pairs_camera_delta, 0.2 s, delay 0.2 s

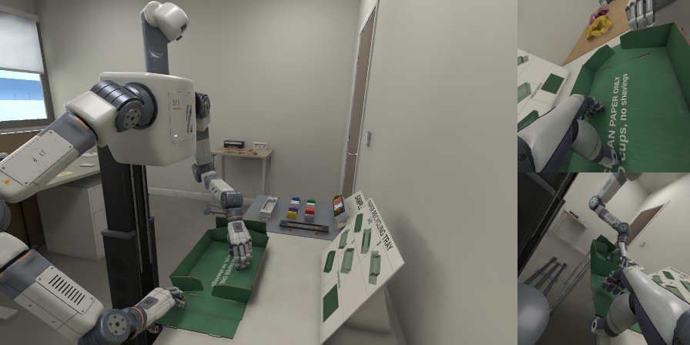R -258 393 736, 15 73 67, 33 -67 66, 60, tips 15 10 124, 21 84 126, 4 84 125, -12 85 122, -26 83 111. L -88 323 990, -3 97 26, -36 -25 90, 83, tips 15 1 125, 21 -96 126, 4 -99 124, -13 -97 122, -28 -96 107. Base. Camera 588, 3 -97 -26

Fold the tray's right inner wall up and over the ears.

R: position x=+21 y=-48 z=+5 rotation rx=-0.2 ry=+0.0 rz=+0.1 thumb thumb_x=+0 thumb_y=+0 thumb_z=+0 index index_x=+0 index_y=+0 index_z=+0 middle middle_x=+0 middle_y=+0 middle_z=+0 ring ring_x=+0 ring_y=+0 ring_z=+0 little little_x=-1 little_y=+3 little_z=-1 | L: position x=-2 y=+12 z=+10 rotation rx=+0.4 ry=+0.1 rz=+0.5 grip=-1 thumb thumb_x=+0 thumb_y=+0 thumb_z=-1 index index_x=+0 index_y=+1 index_z=+0 middle middle_x=+0 middle_y=+2 middle_z=+1 ring ring_x=+0 ring_y=+1 ring_z=+0 little little_x=+0 little_y=-1 little_z=-1 | base forward=+0 left=+0 turn_left=+0.0
